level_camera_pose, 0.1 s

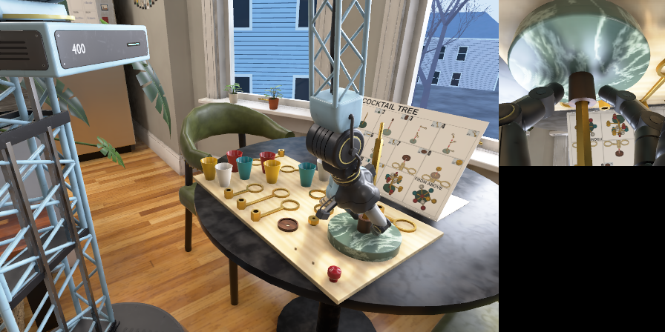R 282 447 664, 43 85 31, -47 -8 88, 44, tips 0 -35 176, 30 120 161, 0 32 178, -30 123 158. Base. Camera 513, 0 41 91, 100 1 0
R571612416543585531453492588044t500500500i500500500m500500500r500500500 B500500500

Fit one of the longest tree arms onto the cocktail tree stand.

R570612416544585531453492588043i500506495r500501499
